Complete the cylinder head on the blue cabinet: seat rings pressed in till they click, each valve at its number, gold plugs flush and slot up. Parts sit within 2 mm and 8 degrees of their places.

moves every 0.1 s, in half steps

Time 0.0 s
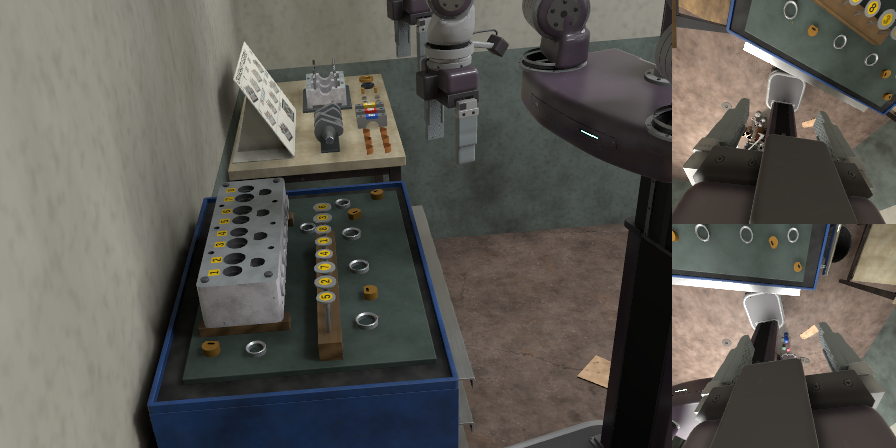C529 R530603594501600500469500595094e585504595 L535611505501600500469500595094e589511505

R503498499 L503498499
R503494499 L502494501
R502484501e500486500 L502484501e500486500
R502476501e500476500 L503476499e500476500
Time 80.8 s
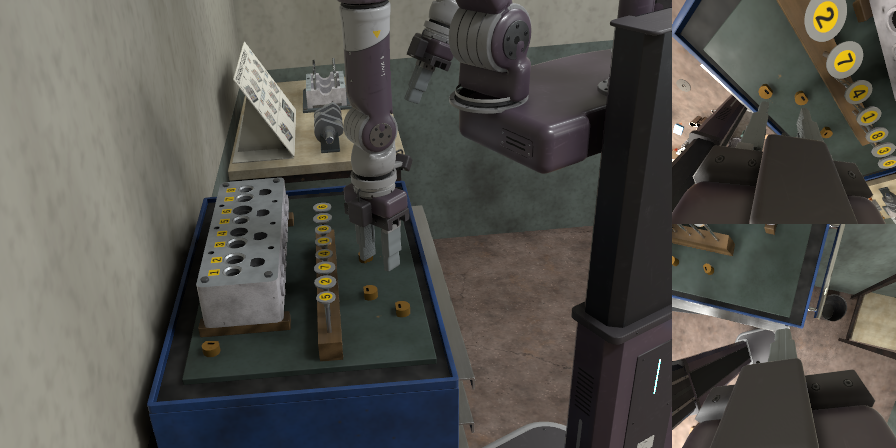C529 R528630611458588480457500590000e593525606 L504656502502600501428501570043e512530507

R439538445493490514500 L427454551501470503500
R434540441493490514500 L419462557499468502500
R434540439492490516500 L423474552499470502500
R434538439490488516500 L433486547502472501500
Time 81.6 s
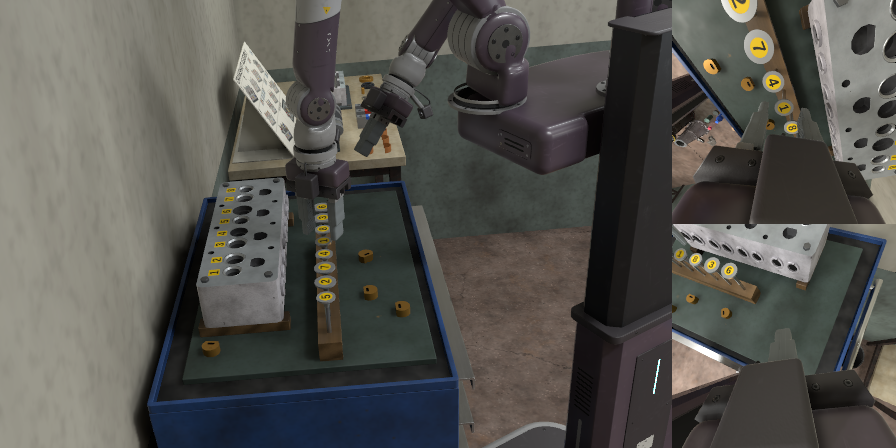C529 R501647588446576464445500583000e578551600 L483651517500600501411500547043e503526522

R433530473486498521500
R431530485486500523500
R429528497485504524500
R425524508485506526500
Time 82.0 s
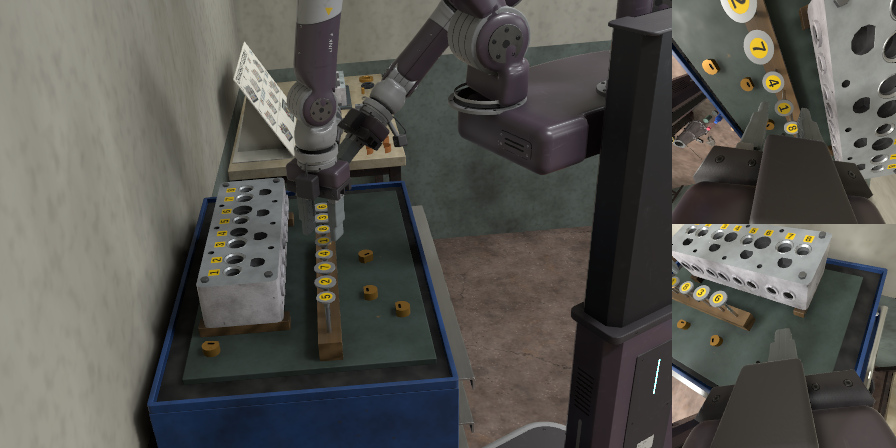C529 R484654584434561456445500584000e572569600 L483651517499600502412499547043e503526522

R426524519484510528500
R428526526481512530500
R431526529483512530500
R435526528486512529500
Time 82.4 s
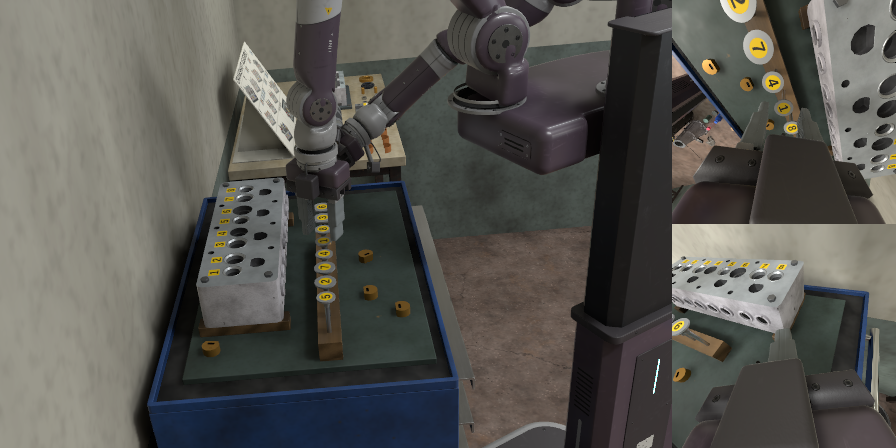C529 R467660590421541455451500587000e569593603 L483651517499600502411499547043e503526522

R453526520488510523500
R476524509492504516500
R492516504
R500506500499502504500
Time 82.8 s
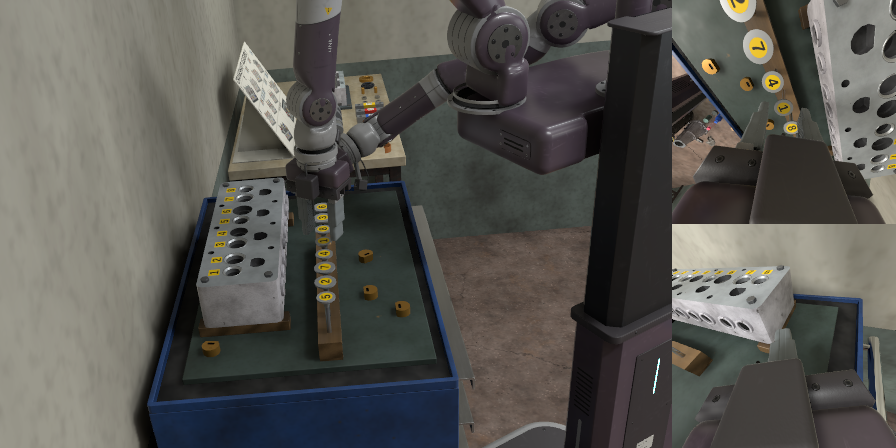C529 R462665592416531455453500588000e569612603 L483651517500600502411499546043e503526522

Re490488499
hold
hold
hold
hold
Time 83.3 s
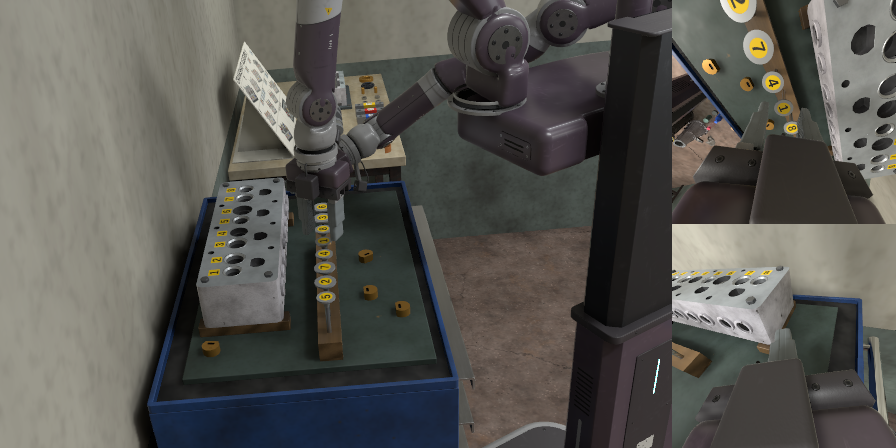C529 R462665591416531456454500589000e568610603 L483651517500600502411499546043e503526522

hold
hold
R504496499
R506496500
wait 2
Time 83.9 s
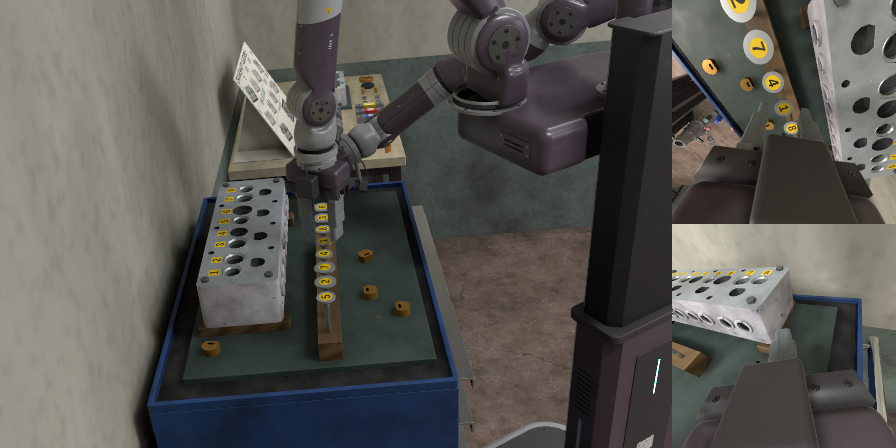C529 R462665592416531456454500589000e568610604 L483651517500600502411499546043e503526522

R506496487 L503506499496500499500
R512496472 L503514499492500497500
R517496451e498470474 L502518501e490510505
R522498436 L503516499
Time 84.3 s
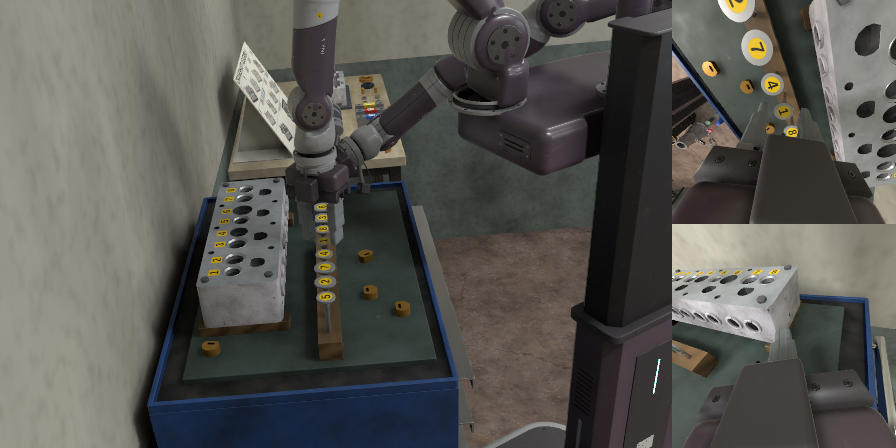C529 R464665586416531456454500589000e568606601 L483654517501600499412502547043e501529523

R522496444 L503510499
R518496462 L504504499
R509496480
hold
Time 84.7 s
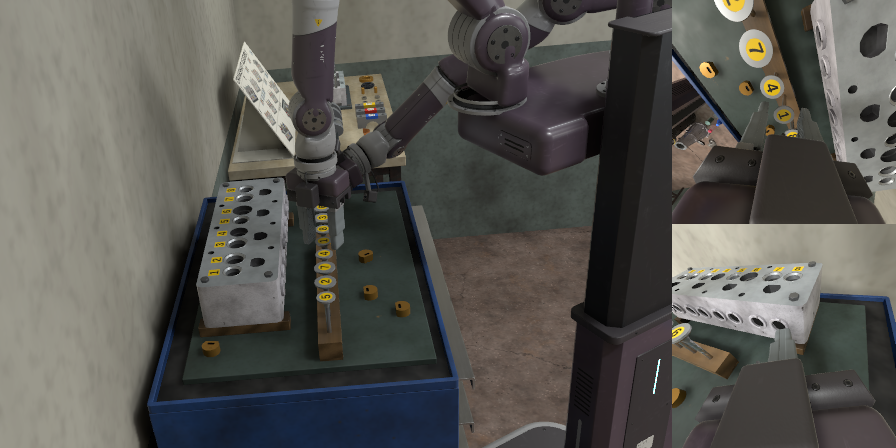C529 R467664577416531456454500589000e569603596 L483655516501600499411501547043e500530523

hold
R504498501 L502498501500500500460
L503498499500500500460
L503498499500500500463
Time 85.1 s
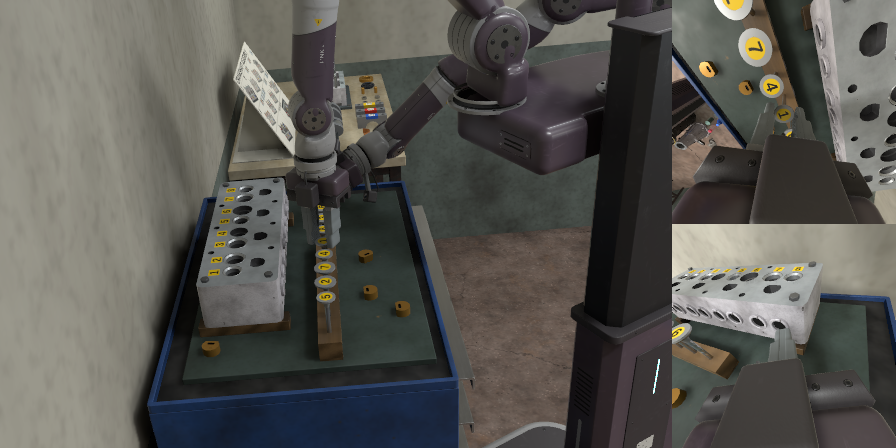C529 R467664577416531456454500589000e569603596 L483655517501600499412502547027e500530523

hold
hold
L503488499
L504474499
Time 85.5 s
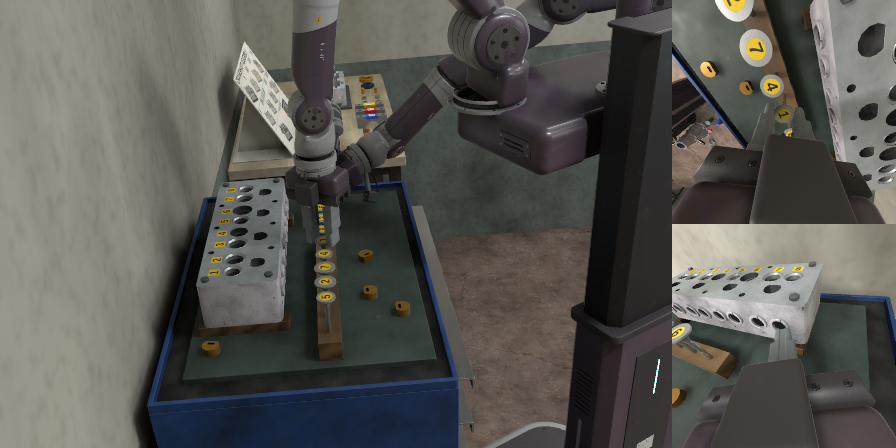C529 R467664577416531456454500589000e569603596 L483654517501600499412501547027e500530523

L504450499
L504432499500502500500
L502432501500514500500
L502442501500526500500
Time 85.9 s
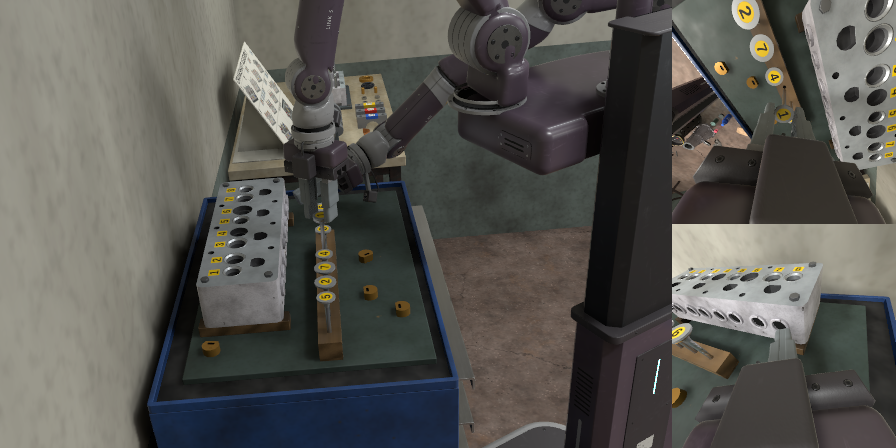C529 R467664577416531456454500589000e569603596 L483641517500600499415501553027e508520525

L498450499500532500500
L494454500501536498500
L492458499501536498500
L490460499500536500500
